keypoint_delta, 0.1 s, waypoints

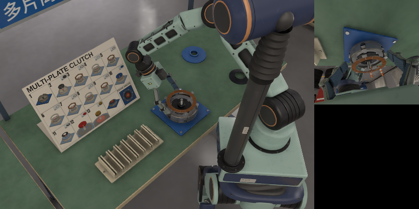R 68 1065 888, 54 83 -17, 29 0 96, 133. Base. Camera 1130, 0 78 63, 100 0 0

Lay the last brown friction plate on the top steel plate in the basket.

R501514500501499511495500489 B500500500
